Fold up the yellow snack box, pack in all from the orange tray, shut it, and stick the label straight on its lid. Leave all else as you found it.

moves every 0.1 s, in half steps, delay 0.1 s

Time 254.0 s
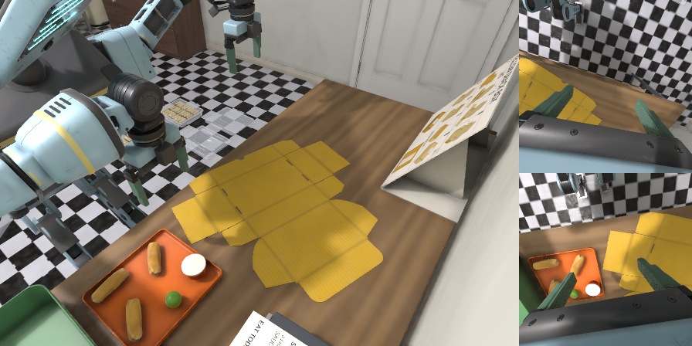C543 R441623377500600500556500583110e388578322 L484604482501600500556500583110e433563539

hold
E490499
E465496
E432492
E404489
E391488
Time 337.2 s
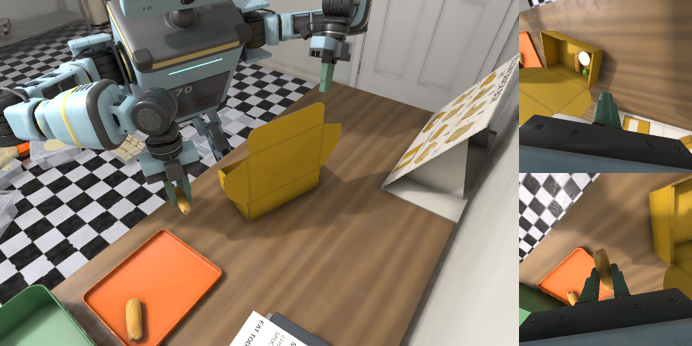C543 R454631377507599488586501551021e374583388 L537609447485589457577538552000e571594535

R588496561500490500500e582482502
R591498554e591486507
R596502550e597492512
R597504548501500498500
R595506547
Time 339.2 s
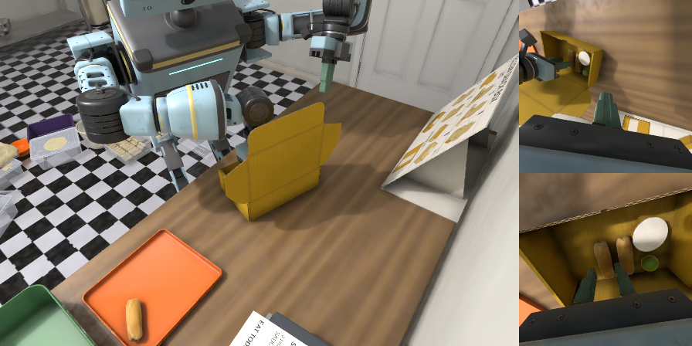C543 R495645401508599488584500555033e415588395 L537609447485589457577538552000e571594535

R450430479
R421464461
R406486451
R404492450e403498479
R405496448e404498486
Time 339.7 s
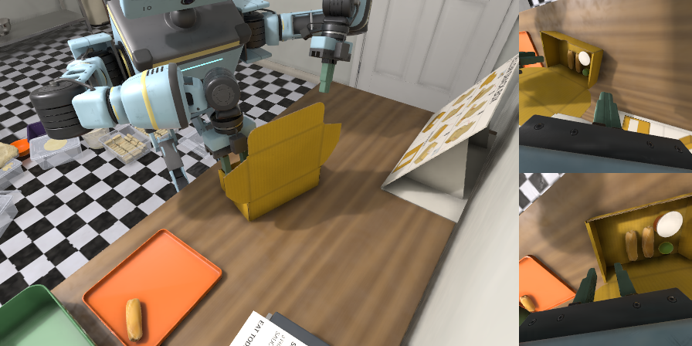C543 R477632391508599488584500555033e398581390 L537609447485589457577538551000e571594535

R407498445e405504491
R413500434501502503500e419508496
R423500424499504502500
R434506414498508504500
R445508406497512505503
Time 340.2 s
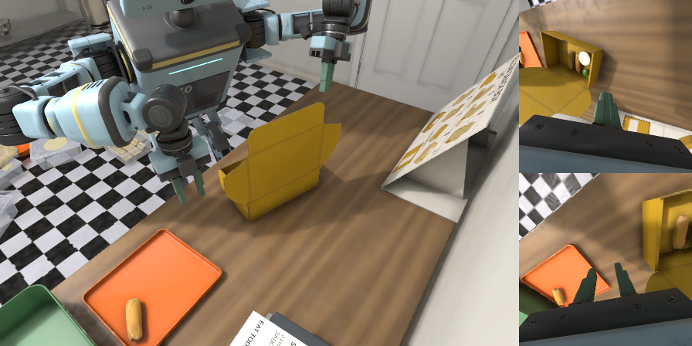C543 R453631373507599488585501553033e374583388 L537609447485589457577538551000e571594535

R454508402496514507500
R461508398496514507500
R464508396496512507500
R464510396497512505500
R463510397497514505500e533500497
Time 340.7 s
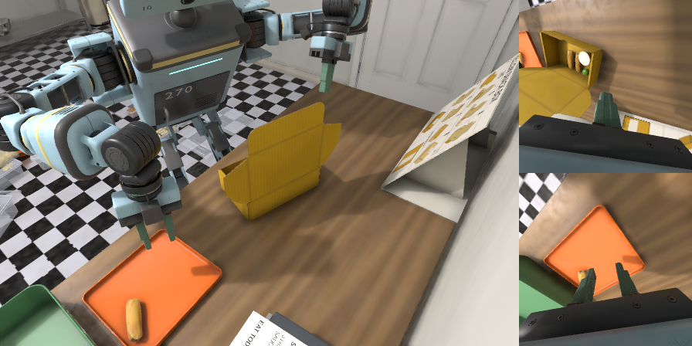C543 R440634342499599485591507541036e373586388 L537609447485589457577538552000e571594535

R465508398495514506503
R470504406495512506500
R472506415495510504500
R480506435496508503500
R492502469
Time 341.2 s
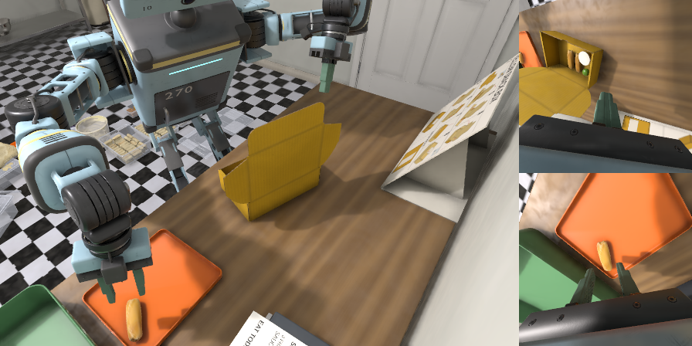C543 R432636318493598484594511531039e387588387 L537609447485589457577538552000e571594535

hold
hold
R500500500
R501520498
R504560497499498502500
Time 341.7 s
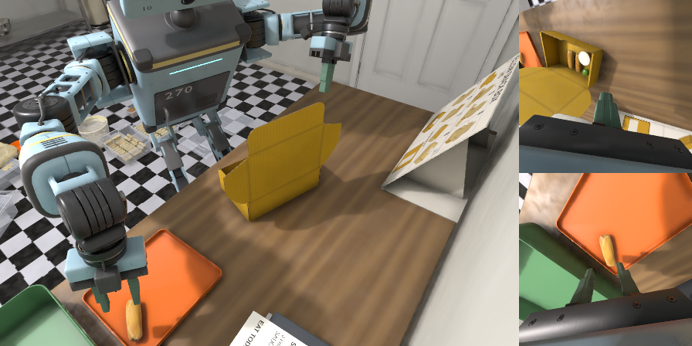C543 R431637317493598483594512531039e388589387 L537609447485589457577538551000e571594535

R505584498
R503580499500498500500
R500556500501498498497
R499526502
R500506500500500500496
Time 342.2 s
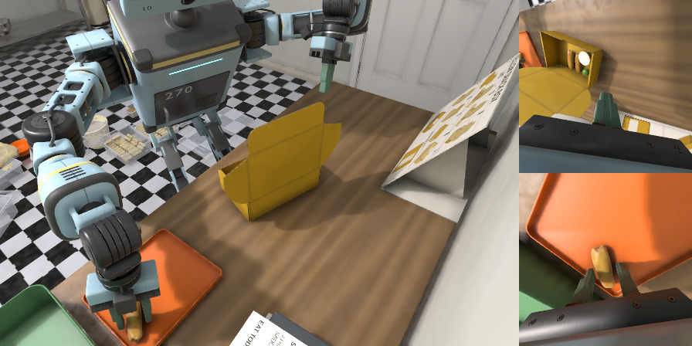C543 R432654317493598483594512532036e388596387 L537609447485589457577538552000e571594535

hold
R500500500500500500497
hold
R500500500500500500497
hold
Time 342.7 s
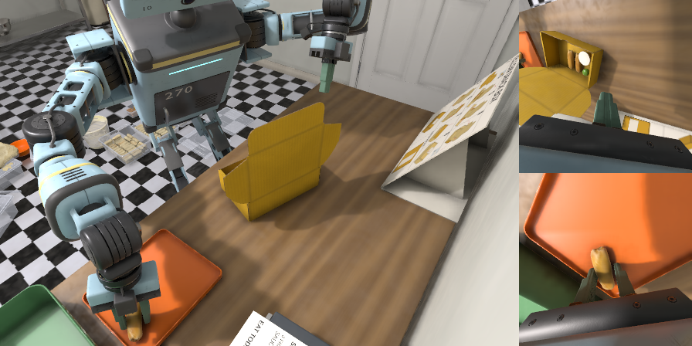C543 R432654317493598483594512532028e388597387 L537609447485589457577538552000e571594535

R500500500500500500497
hold
hold
hold
R500500500500500500497
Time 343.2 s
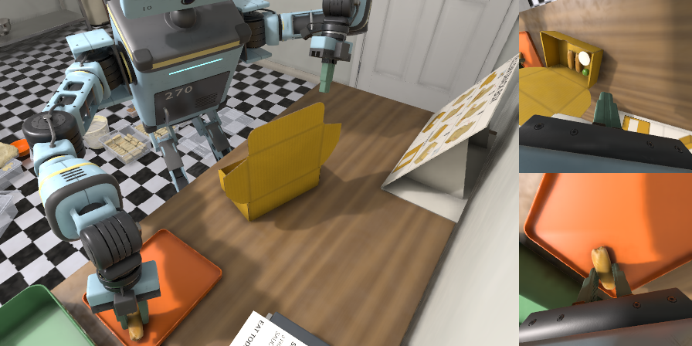C543 R432654317493598483594512532026e388597387 L537609447485589457577538552000e571594535

R500500500500500500496
hold
hold
R502456505
R505418516
